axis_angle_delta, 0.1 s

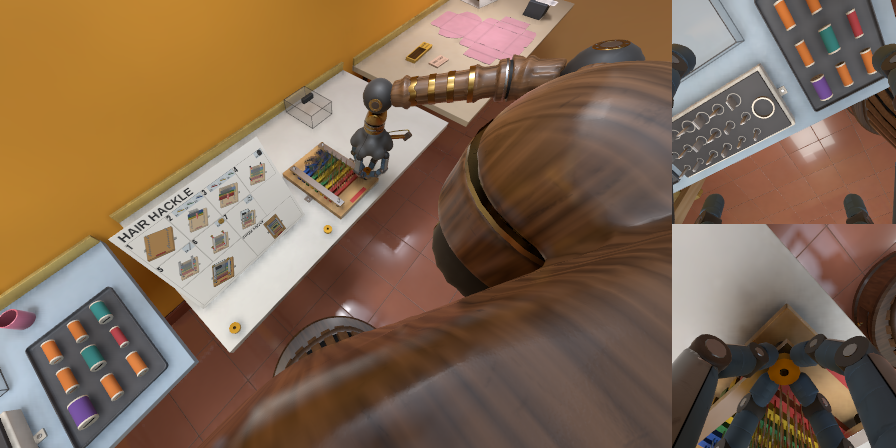R 524 -469 70, -1 -1 -100, -26 97 0, 23, tips 0 -21 178, 21 0 178, 0 21 178, -21 0 178. L 413 620 336, 0 0 -100, 50 -87 0, 195, tips 0 110 179, 110 0 179, 0 -110 179, -110 0 179. Base. Camera 88 -36 767, 40 -27 -88, -56 -83 0

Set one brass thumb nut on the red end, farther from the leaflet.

right position: 0.0 0.0 -0.2; gripper: 0.6; thumb: 0.0 0.4 -0.2; index: -0.6 0.0 -0.3; middle: 0.0 -0.6 -0.3; ring: 0.5 0.0 -0.2
left position: 0.0 0.0 0.0
base: 0.0 0.0 0.0
